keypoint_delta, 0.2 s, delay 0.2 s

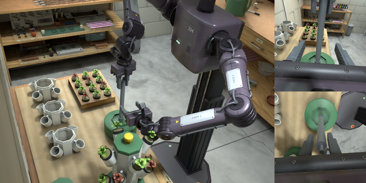R -3 829 1098, 0 100 0, 76 0 65, 32. L 36 893 1021, -42 17 89, 91 0 42, 70. Base. Camera 1138, 5 62 78, 100 -8 0

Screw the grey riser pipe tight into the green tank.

R501500499541500484459500520 L500500500500500500500500501 B500500500
